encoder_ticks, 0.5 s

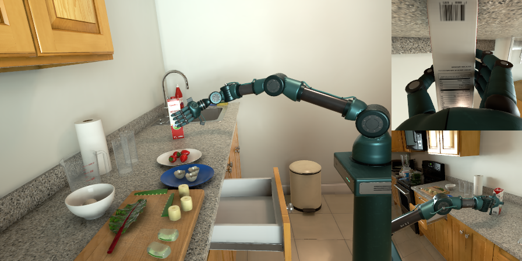R joints 23 62 44 -39 8 -101, 958 -168 1025, 89 31 -34, -33 94 0, 63, tips 0 -46 145, 35 36 147, 12 36 147, -12 36 147, -35 35 147. Camera 518 1319 1346, 21 -94 -25, -97 -19 -12
2307,2754,2545,1600,2140,904,63,0,-46,145,35,36,147,12,36,147,-12,36,147,-35,35,147

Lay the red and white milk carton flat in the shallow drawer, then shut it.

2310,2737,2533,1595,2163,922,45,0,-15,139,35,22,145,12,20,144,-12,20,145,-35,22,145
